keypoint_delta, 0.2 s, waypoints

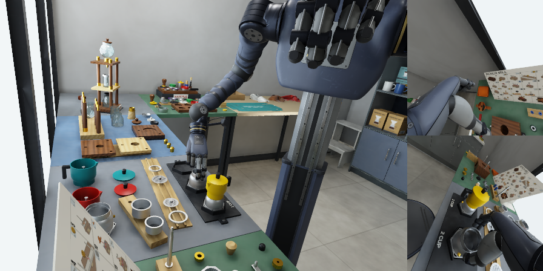R 36 467 874, 0 100 1, 9 1 -100, 62, tips 16 7 125, 24 85 126, 6 85 125, -10 41 59, -21 40 55. L 119 2 299, 0 100 0, 50 0 87, 96, tips 15 12 123, 21 -106 124, 4 -106 125, -13 -107 122, -28 -104 102. Base. Camera 538, 4 35 94, 99 -11 0

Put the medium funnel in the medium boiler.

R500496499500499496500499505t500500500m500500500r500499504l500500502 B500500500
